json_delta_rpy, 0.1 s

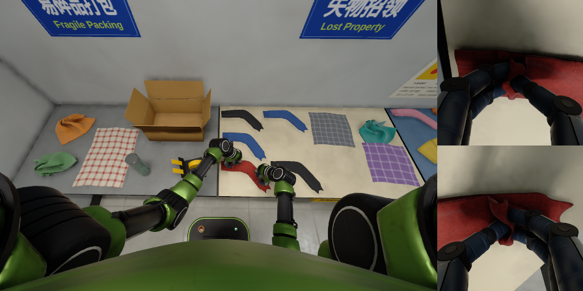R 374 -228 821, 0 0 -100, -80 -61 0, 0, tips 0 -10 145, 12 6 146, -12 7 146. L 463 -76 822, 0 0 -100, -1 -100 0, 0, tips 0 8 145, 12 -7 146, -12 -7 146. Base. Head 0 62. Camera 97 -1 1747, 47 0 -88, 0 -100 0

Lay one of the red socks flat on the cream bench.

{"right": {"position": {"x": -1.1, "y": -0.8, "z": -0.1}, "grip": 0.35, "thumb": {"thumb_x": 0.0, "thumb_y": -3.7, "thumb_z": -0.6}, "index": {"index_x": 0.0, "index_y": 4.5, "index_z": 0.3}, "middle": {"middle_x": 0.0, "middle_y": 3.9, "middle_z": -0.3}}, "left": {"position": {"x": -0.1, "y": 1.2, "z": -0.2}, "grip": 0.36, "thumb": {"thumb_x": 0.0, "thumb_y": 3.0, "thumb_z": -0.7}, "index": {"index_x": 0.0, "index_y": -3.5, "index_z": -0.5}, "middle": {"middle_x": 0.0, "middle_y": -3.6, "middle_z": -0.5}}}
